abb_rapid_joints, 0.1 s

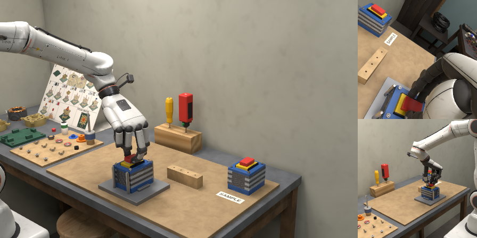R joints 1 1 116 -61 84 87, 496 -130 934, 1 5 -100, -13 -99 -5, 24, tips 21 40 177, 34 85 179, 9 87 178, -14 59 84, -31 58 76. Torso joints 407. Base. Camera -407 -1050 1496, 73 59 -33, 62 -78 -2
MoveAbsJ [1.1,0.7,116.0,-60.6,84.4,86.6], vmax, fine, tool0;
g_MoveTo 24.4;
Set_thumb [20.7,40.0,176.8];
Set_index [33.6,84.7,178.7];
Set_middle [8.9,86.6,177.9];
Set_ring [-14.4,59.0,83.6];
Set_little [-30.9,58.3,75.8];
Set_torso [407.0];
Set_base [0.0,0.0,0.0];

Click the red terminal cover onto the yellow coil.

MoveAbsJ [1.0,0.7,116.1,-60.6,84.3,86.7], vmax, fine, tool0;
g_MoveTo 9.5;
Set_thumb [22.1,48.7,175.2];
Set_index [32.9,80.5,177.5];
Set_middle [8.8,82.8,176.4];
Set_ring [-13.9,58.5,84.0];
Set_little [-30.3,58.3,75.6];
Set_base [0.1,0.0,0.0];
